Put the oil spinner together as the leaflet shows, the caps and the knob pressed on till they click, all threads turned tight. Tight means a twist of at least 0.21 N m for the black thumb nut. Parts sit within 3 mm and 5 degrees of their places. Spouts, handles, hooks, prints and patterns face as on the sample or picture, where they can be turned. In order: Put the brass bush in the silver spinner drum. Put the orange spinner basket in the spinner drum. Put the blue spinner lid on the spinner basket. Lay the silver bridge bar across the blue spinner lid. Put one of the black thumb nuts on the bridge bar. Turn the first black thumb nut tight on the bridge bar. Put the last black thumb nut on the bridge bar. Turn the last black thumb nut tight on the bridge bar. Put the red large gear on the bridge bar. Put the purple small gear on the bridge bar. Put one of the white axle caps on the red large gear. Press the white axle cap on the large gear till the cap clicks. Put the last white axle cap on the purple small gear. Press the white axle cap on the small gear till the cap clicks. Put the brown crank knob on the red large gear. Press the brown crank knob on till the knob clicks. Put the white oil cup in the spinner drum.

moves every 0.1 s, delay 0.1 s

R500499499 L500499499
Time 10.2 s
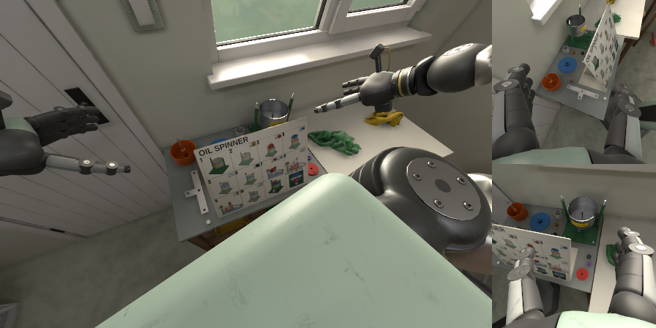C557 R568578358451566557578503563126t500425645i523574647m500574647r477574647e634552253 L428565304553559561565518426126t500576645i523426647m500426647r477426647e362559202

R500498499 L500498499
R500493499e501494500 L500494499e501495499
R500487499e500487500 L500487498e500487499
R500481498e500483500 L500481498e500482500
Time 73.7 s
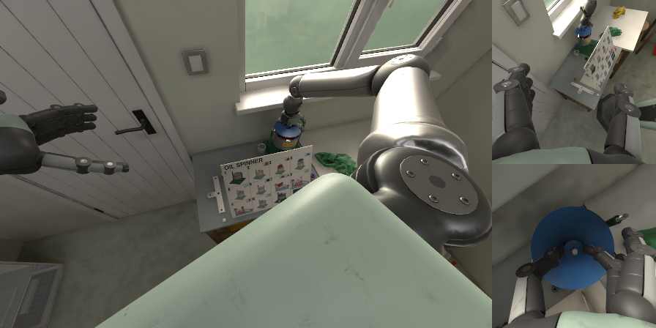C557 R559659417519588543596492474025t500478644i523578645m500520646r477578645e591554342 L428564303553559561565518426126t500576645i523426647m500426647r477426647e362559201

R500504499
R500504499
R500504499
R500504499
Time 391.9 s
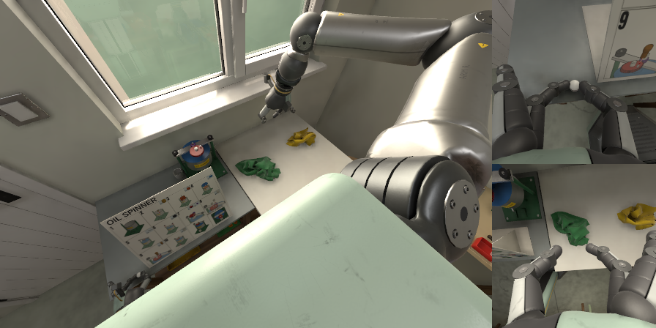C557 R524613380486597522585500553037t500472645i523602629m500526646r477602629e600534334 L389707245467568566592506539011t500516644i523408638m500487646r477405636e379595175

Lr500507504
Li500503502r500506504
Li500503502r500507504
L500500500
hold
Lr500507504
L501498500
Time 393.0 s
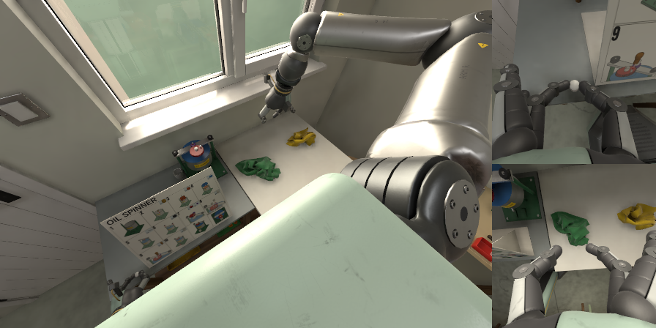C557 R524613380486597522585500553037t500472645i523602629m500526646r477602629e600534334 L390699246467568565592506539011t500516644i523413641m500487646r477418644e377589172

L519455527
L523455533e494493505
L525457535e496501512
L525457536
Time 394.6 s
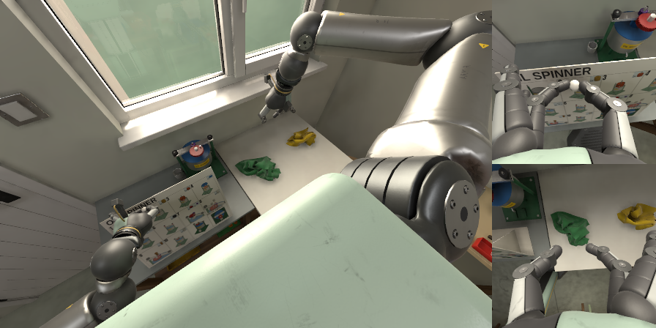C557 R525613380486597522585500553037t500472645i523602629m500526646r477602629e601534334 L413639293468568565592506540011t500516644i523413641m500487646r477419644e379601191

L496493504500500500500e538532468
L495493504e544535476
L493492503e547534484
L493493503e546531492
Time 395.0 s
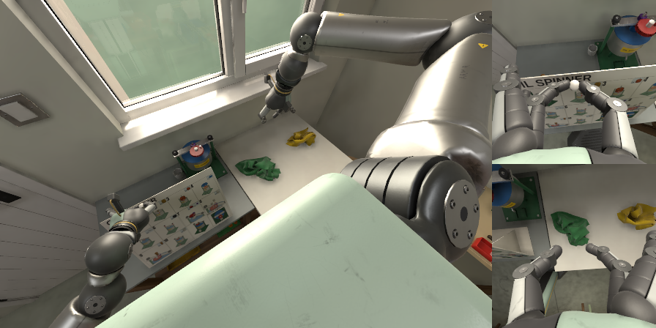C557 R524613380486597522585500553037t500472645i523602629m500526646r477602629e600534334 L411637296468569565592506539011t500516644i523413641m500487646r477419644e394613179

L493493503e541526499
L491492509e544527510
L488490522e550530530
L486488533500500500500e541526547
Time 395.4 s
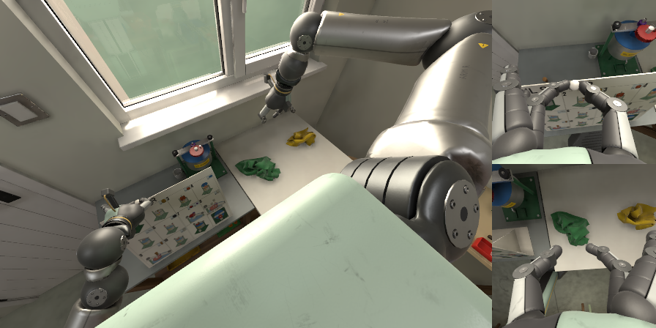C557 R524613380486597522585500553037t500472645i523602629m500526646r477602629e600534334 L407633300467568566592506539011t500516644i523413641m500487646r477419644e420630182

L492491544e505511552
L503499552
L512506556500498500500
L518511555500495499500
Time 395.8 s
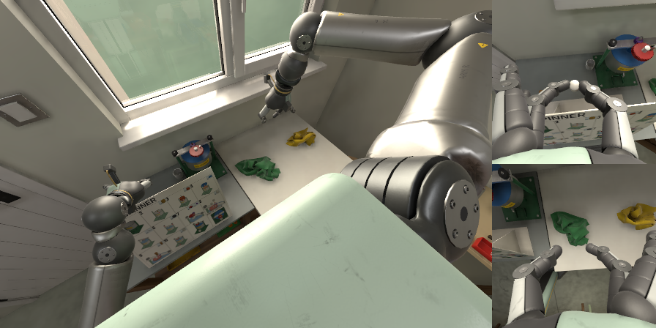C557 R524613380486597522585500553037t500472645i523602629m500526646r477602629e600534334 L405631317467568565592506539011t500516644i523413641m500487646r477419644e419632199

L520513553500492500500
L523514553500490500500
L523514553501489500500
L524514553501490499500
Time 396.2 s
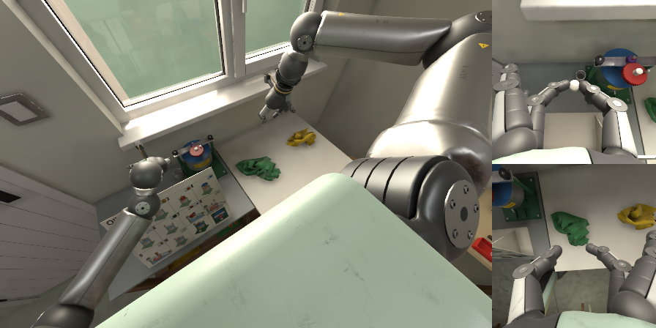C557 R525613380486597522585500553037t500472645i523602629m500526646r477602629e601534334 L414637341460569560587507550011t500516644i523413641m500487646r477419644e403620227

L523514554500490499500
L523514553500490499500
L522514550501491500500
L519513546501492500500
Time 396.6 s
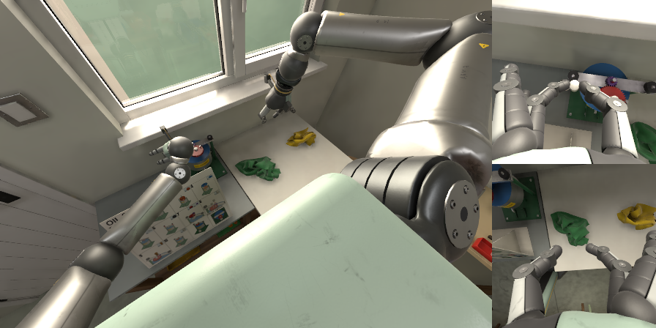C557 R524613379486597522585500553037t500472645i523602629m500526646r477602629e600534333 L423643365451569554578506563011t500516644i523413641m500487646r477419644e416613253

L515511538
L512509528
L508506516500500500500
hold
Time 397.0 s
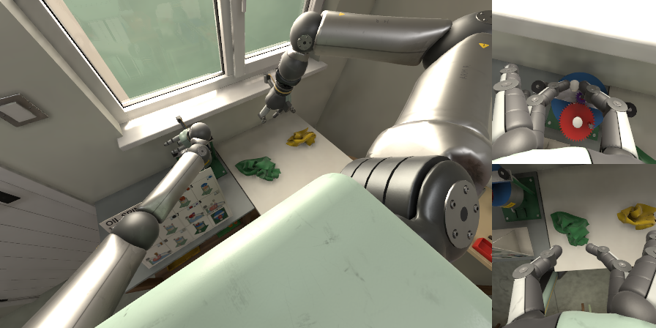C557 R524613379486597522585500553037t500472645i523602629m500526646r477602629e600534333 L429648382447568550573506569011t500516644i523413641m500487646r477419644e435605268

L500500499
hold
hold
hold
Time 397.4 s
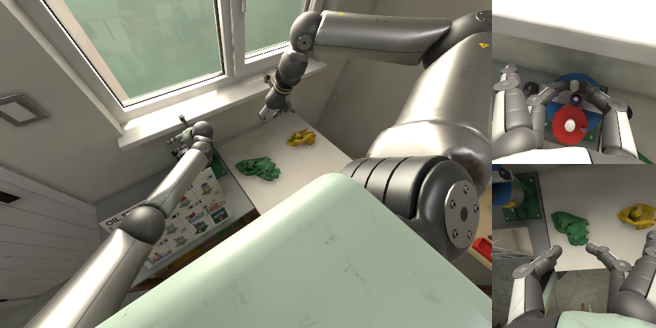C557 R524613379486597522585500553037t500472645i523602629m500526646r477602629e600534333 L430649385447568550572506569011t500516644i523413641m500487646r477419644e439604269

hold
L502499497
L503499495e498500500
L504499494
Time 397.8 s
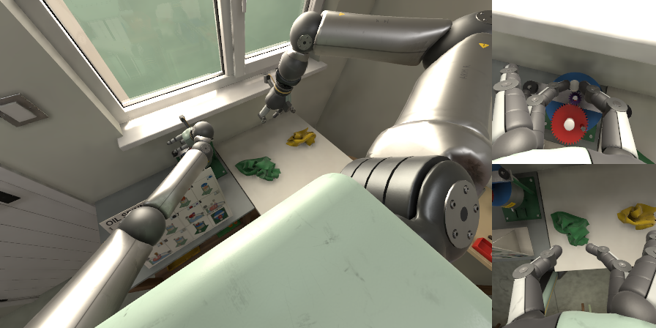C557 R524613379486597522585500553037t500472645i523602629m500526646r477602629e600534333 L431649384447568550573506569011t500516644i523413641m500487646r477419644e438604269

L503499495
L503499495
L503499495
L503499495
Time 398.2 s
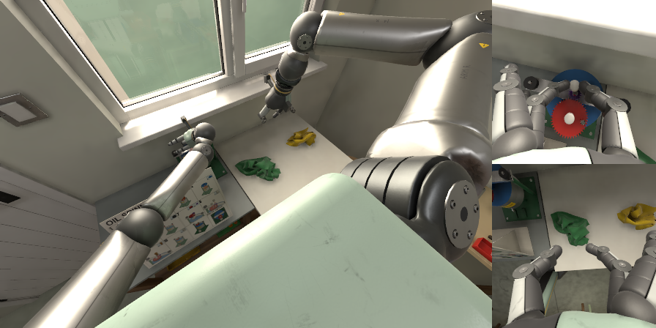C557 R524613379486597522585500553037t500472645i523602629m500526646r477602629e600534333 L433649383447568550573506569011t500516644i523413641m500487646r477419644e437605269

L503500496
L502500496
L502500497
L501501497
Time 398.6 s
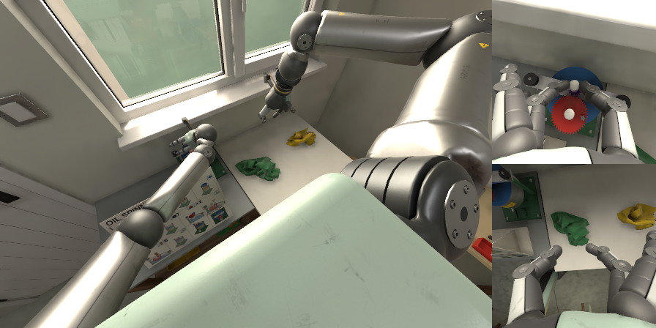C557 R524613379486597522585500553037t500472645i523602629m500526646r477602629e600534333 L434649381447568550573506569011t500516644i523413641m500487646r477419644e437605268

L501503498
L500504498
L500504499
L500504498
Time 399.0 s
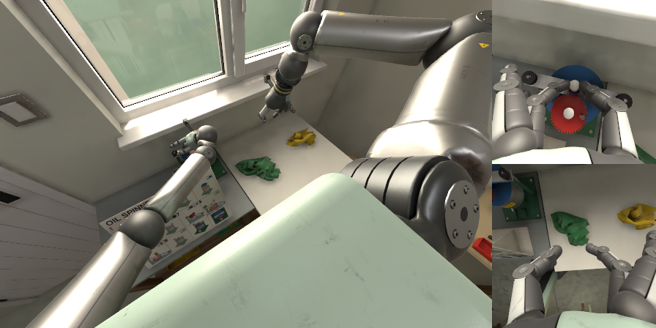C557 R524613379486597522585500553037t500472645i523602629m500526646r477602629e600534333 L434651381447568550573506569011t500516644i523413641m500487646r477419644e438606268

L500504498
L499504498
L499504498
L500504498
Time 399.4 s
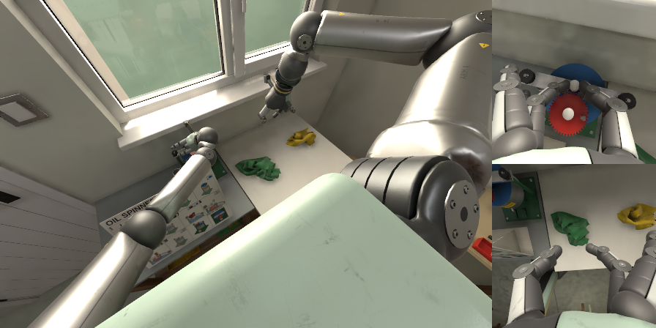C557 R524613379486597522585500553037t500472645i523602629m500526646r477602629e600534333 L434654381447568550573506569011t500516644i523413641m500487646r477419644e439606268

L500504498
L499499498
hold
hold
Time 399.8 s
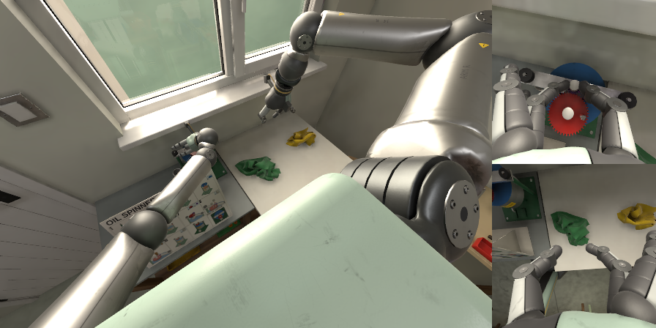C557 R524613379486597522585500553037t500472645i523602629m500526646r477602629e600534334 L434654382447568550573506569011t500516644i523413641m500487646r477419644e439606268

hold
hold
hold
Lt500490496m500515494r500501500
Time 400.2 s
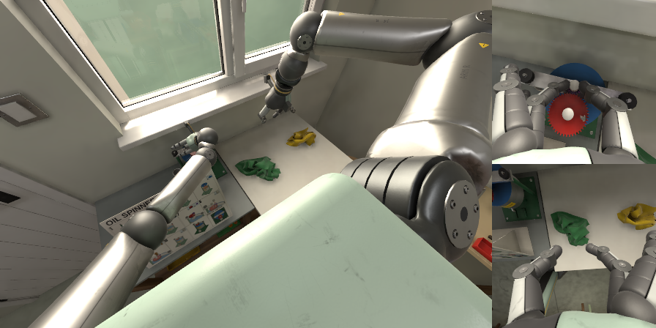C557 R524613379486597522585500553037t500472645i523602629m500526646r477602629e600534333 L434654382447568550573506569013t500517645i523413641m500485647r477418644e439606268

Lt500496499m500506498
Lt500501500m500499500r500499500
Lr500499500
Lt500501500
Lt500501500m500499500
Lt500503500m500498500
Lt500506500i500496497m500493500r500494497
Lt500507500i500492494m500494500r500489493
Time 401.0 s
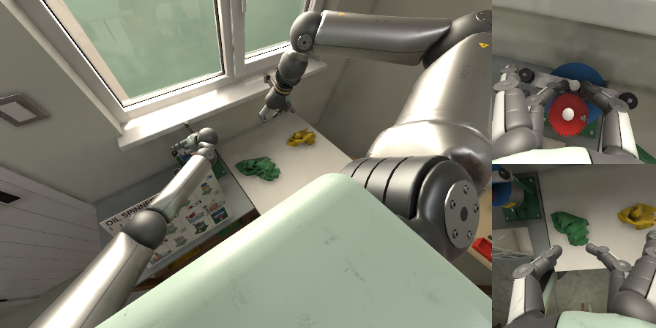C557 R524613379486597522585500553037t500472645i523602629m500526646r477602629e600534333 L434654381447568550573506569017t500519645i523413641m500484647r477418644e439606268

Lt500504500i500491494m500496500r500489493
Lt500501500i500490492r500491494
Lt500499500i500492493r500490492
Li500494495r500492493
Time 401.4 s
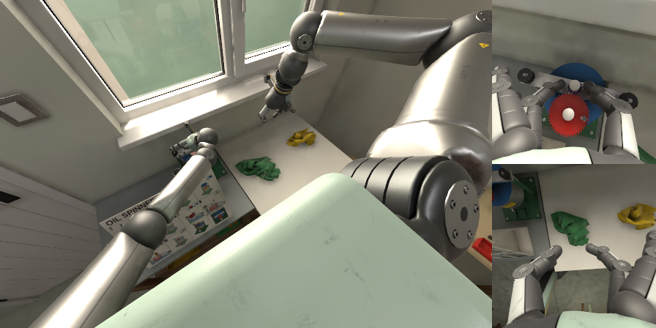C557 R524613379486597522585500553037t500472645i523602629m500526646r477602629e600534333 L434654381447568550573506569027t500524645i523403634m500479647r477405636e439606268

L500497498r500496497
Li500498498r500496497
L499494499
L499491499r500496496
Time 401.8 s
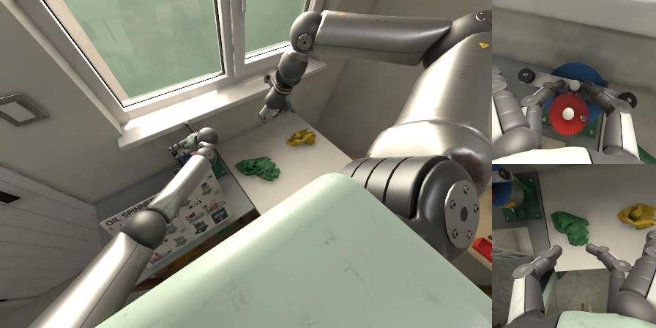C557 R524613379486597522585500553037t500472645i523602629m500526646r477602629e600534333 L434654381447568550573506569026t500523645i523398630m500479647r477401632e439606268

L499489498r500497497
L499489496499500501500r500497497
L496491493497500503500
L494493491496500505500r500497498
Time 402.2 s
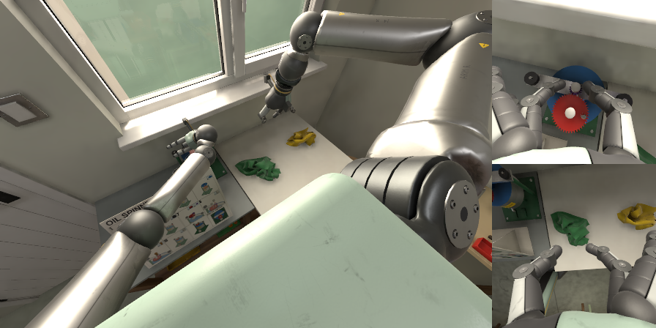C557 R524613379486597522585500553037t500472645i523602629m500526646r477602629e600534333 L434649381446568549573508568026t500523645i523398629m500479647r477401632e437606268

L493496491496500505500
L494498492496500504500r500497497
L496503494
L499506497
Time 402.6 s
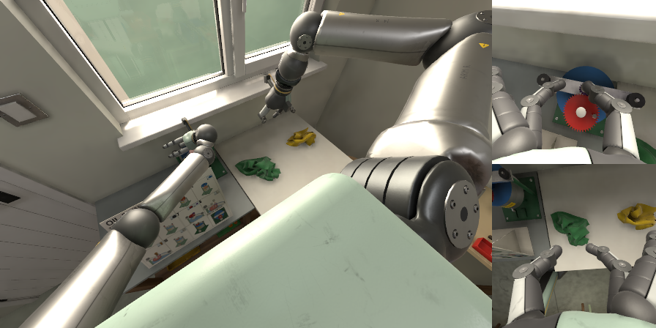C557 R524613379486597522585500553037t500472645i523602629m500526646r477602629e600534333 L431649378442567545572517568026t500523645i523398629m500479647r477398630e435605268

L500507498
L499508498
L499508497t500502501
L498508497t500503502
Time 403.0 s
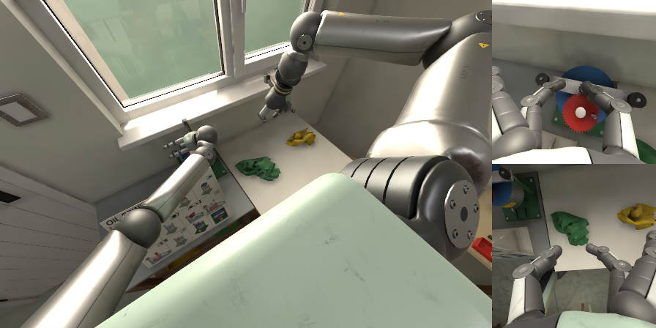C557 R524613379486596522585500553037t500472645i523602629m500526646r477602629e600534334 L431650379442567546572516568023t500520644i523398629m500479647r477397629e435605269

Lt500504502
hold
Lt500506503
L497510496t500507503
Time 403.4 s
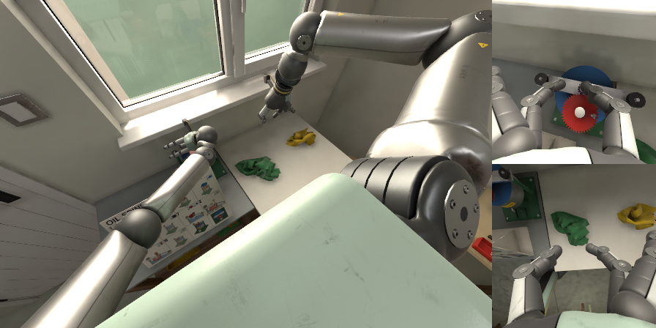C557 R524613379486597522585500553037t500472645i523602629m500526646r477602629e600534334 L431650379442567547572515568022t500519644i523398629m500479647r477397629e435605269

L497512496t500507503
L497514496t500507503
L497516496t500508503
Lt500509503
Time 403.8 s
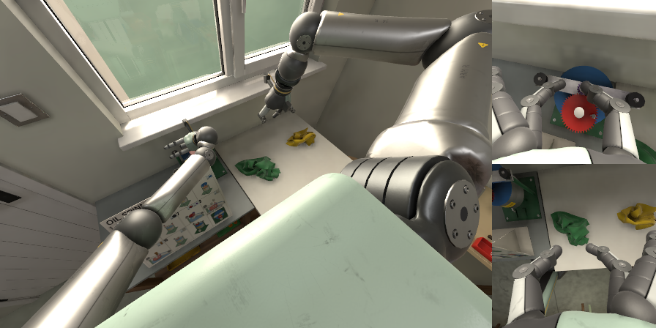C557 R524613380486596522585500553037t500472645i523602629m500526646r477602629e599534335 L431650379442566548572514568022t500519644i523398629m500479647r477397629e436605269

L496516495t500511504
Lt500512504
Lt500513504
L496515495t500514504
L498508496t500519504m500496500
L499498498t500523503m500493500
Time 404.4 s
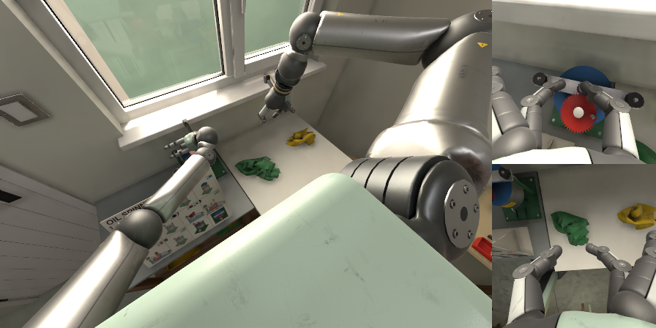C557 R524613380486596522585500553037t500472645i523602629m500526646r477602629e599534335 L431650380442566548572514568022t500519644i523398629m500479647r477397629e436605269

L499487499t500523502
L498477498t500521501
L487481488499506499500t500501499
L473494476499513496500t500491499
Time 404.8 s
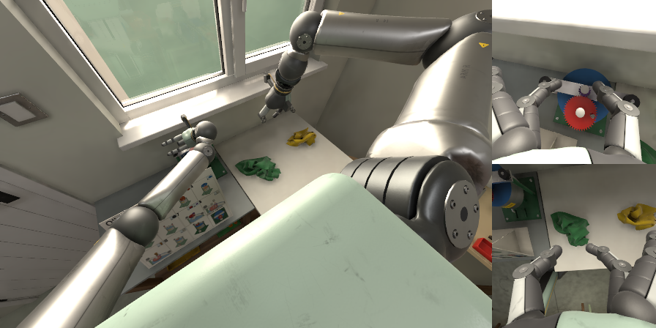C557 R524613379486597522585500553037t500472645i523602629m500526646r477602629e600534333 L431644378442568546573516567051t500541646i523398629m500473647r477397629e434604268

L460502467500519495500t500488499e458538444
L453501462501522494500e470543431
L455499464502521495500t500495499e489538435
L460498468503519496500e505530447
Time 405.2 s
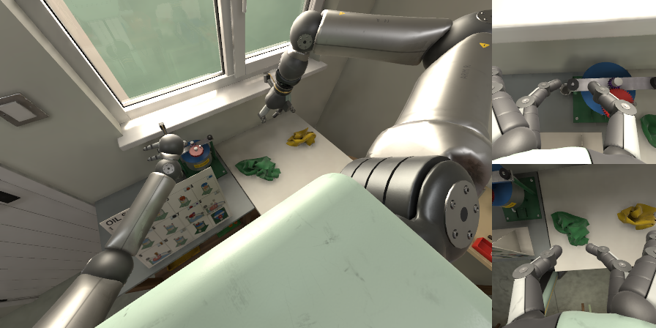C557 R524613379486597522584500553037t500472645i523602629m500526646r477602629e601534334 L415644365463571559589510544041t500531646i523398629m500472647r477397629e419618248

L466497472503517497500e521524463
L467497473503516497500e533519479
L466497472503516497500e536512496
L464498471504517497500e529503511
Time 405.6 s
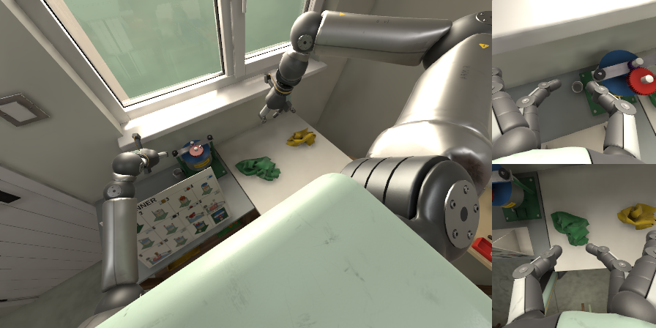C557 R524613379486597522585500553037t500472645i523602629m500526646r477602629e600534334 L399643352485569570599504516039t500529645i523398629m500472647r477397629e430631230

L464498470504517497500e514495522
L465498470505517497500e485489519
L464496470504515498500e456488502
L458494466503510498500e440488481
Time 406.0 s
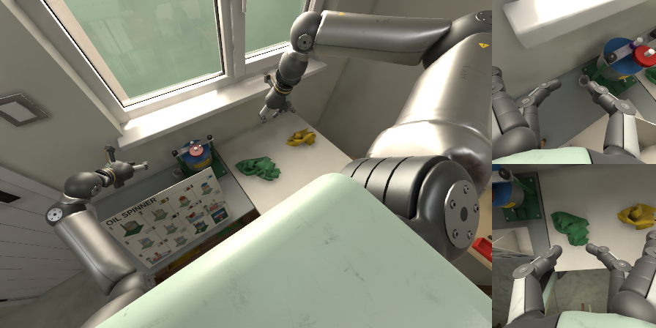C557 R524613379486597522585500553037t500472645i523602629m500526646r477602629e600534333 L386642341503565576600501495039t500529645i523398629m500472647r477397629e432629235

L454494462e438488466
L452494460e440485457
L452493459e443479452
L452493460e448473451
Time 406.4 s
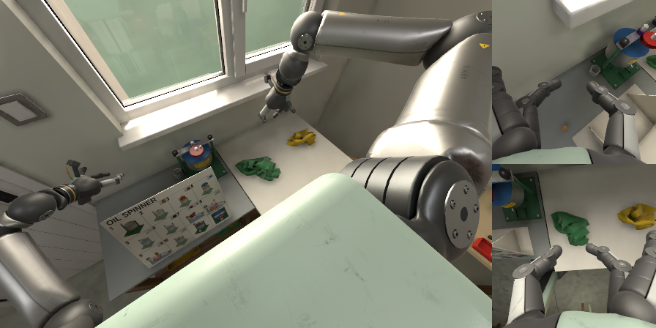C557 R525613379486597522585500553037t500472645i523602629m500526646r477602629e601534334 L367640326509564576599500489039t500529645i523398629m500472647r477397629e407624222

L454499460e455470451
L458509458e465471451
L469523461e481481459
L490540471
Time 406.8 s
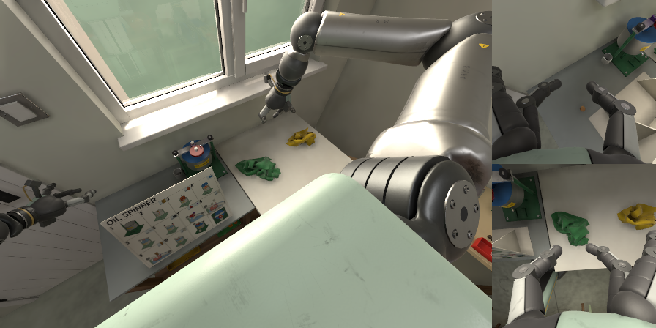C557 R525613380486597522585500553037t500472645i523602629m500526646r477602629e601534334 L349642308509564576599499489039t500529645i523398629m500472647r477397629e388612200

L509552483
L521555492500500501500
L526555496
L528556497
